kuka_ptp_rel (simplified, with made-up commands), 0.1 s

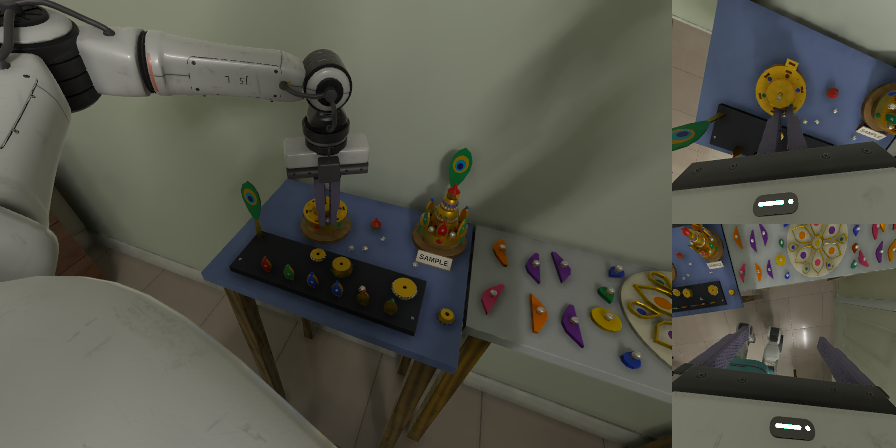R joints 155 25 -126 80 -35 102 -138, 405 -174 362, 0 0 -100, 0 -100 0, 128. L joints 114 59 -118 103 -85 80 -93, 471 339 47, 6 6 -100, 72 -69 0, 10. Torso joints 215. Base. Head 38 43. Camera 135 52 437, 58 46 -68, 62 -78 0

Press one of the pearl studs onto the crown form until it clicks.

L: GRIP(25.1)
